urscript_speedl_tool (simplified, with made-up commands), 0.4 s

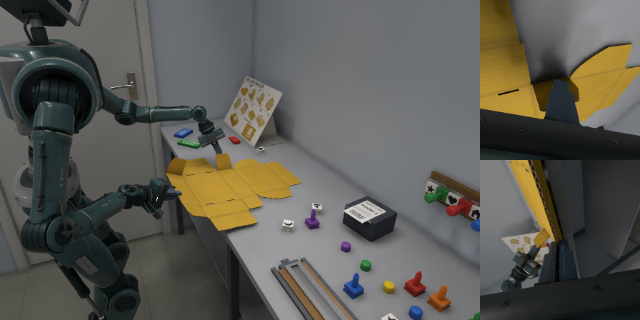R -223 647 1027, 62 39 68, -38 91 -18, 2. L -79 637 1324, 44 88 -19, 89 -39 26, 0. Base. Camera 1456, 0 44 90, 100 0 0

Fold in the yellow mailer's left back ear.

right: speedl(in_tool([0.010, -0.020, 0.020, -0.71, 0.02, 0.29]), a=5)
right: rq_move(255)
left: speedl(in_tool([-0.053, 0.007, 0.013, 0.10, 0.29, 0.67]), a=5)
left: rq_move(254)
set_base([0.000, 0.000, 0.000])
